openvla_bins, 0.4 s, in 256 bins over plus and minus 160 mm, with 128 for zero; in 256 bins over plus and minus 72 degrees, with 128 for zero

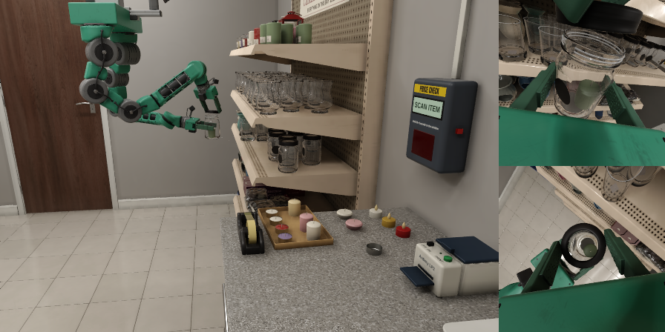R -189 -291 1939, 26 71 65, 86 14 -49, 74. L -187 -207 1953, 99 15 -5, -9 29 -95, 79. Base. Camera 440, -1 -96 -28

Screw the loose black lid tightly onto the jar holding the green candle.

126 137 128 128 136 130 147 128 128 128 128 128 128 147 128 128 128
